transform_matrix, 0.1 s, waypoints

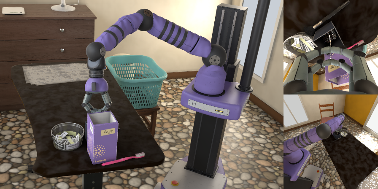R 575 -314 130, 23 20 -95, -33 94 12, 0, tips 19 -6 131, 18 6 131, -18 6 131, -18 -6 131. Camera 1627 326 824, -83 -36 -43, -43 90 8
matrix: -0.917 -0.326 0.230 0.575 -0.282 0.938 0.203 -0.314 -0.282 0.121 -0.952 0.130; gripper: 0.000; thumb: 0.019 -0.006 0.131; index: 0.018 0.006 0.131; middle: -0.018 0.006 0.131; ring: -0.018 -0.006 0.131

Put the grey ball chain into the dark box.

matrix: -0.916 -0.320 0.243 0.575 -0.280 0.942 0.186 -0.314 -0.288 0.102 -0.952 0.102; thumb: 0.019 0.000 0.127; index: 0.018 -0.003 0.125; middle: -0.018 -0.004 0.125; ring: -0.018 0.004 0.125
